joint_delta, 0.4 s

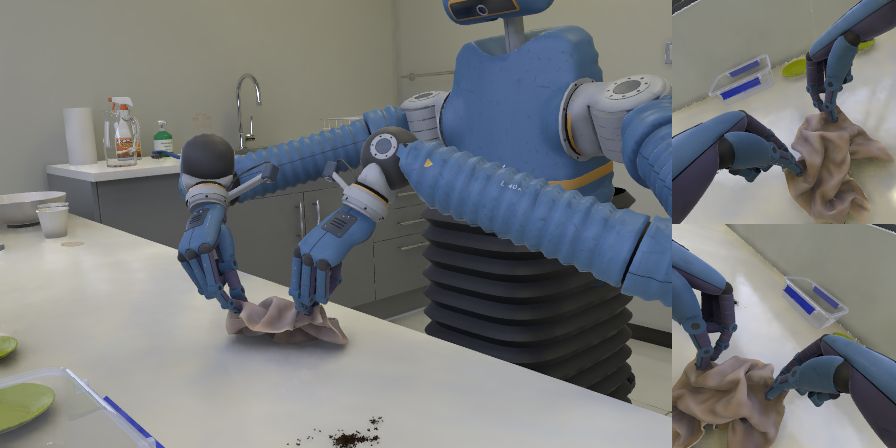R joints 83 33 -71 103 72 -64 43, 741 30 70, -23 26 -94, 86 51 -7, 0, tips 16 32 145, 15 49 140, 7 37 70, -9 36 57. L joints 70 46 -58 125 47 -87 86, 675 119 70, 1 -34 -94, -97 -21 7, 0, tips 16 -32 145, 15 -47 139, 7 -37 69, -9 -36 58. Torso joints 219. Camera 1171 830 344, -60 -78 -18, -79 61 -5

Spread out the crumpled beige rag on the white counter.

R527531507586460451649500t502536493i505473485m500500497r500500500 L527516526529562484477500t501465493i505526486m500500497r500500500
